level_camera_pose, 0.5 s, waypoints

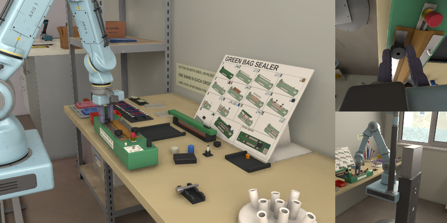R -214 337 1072, 0 100 0, 70 0 72, 23. Base. Camera 417, 0 28 96, 100 0 0
R447584518500600500570500572023 B500500500

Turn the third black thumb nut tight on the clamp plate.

R446585521500600500595500467000
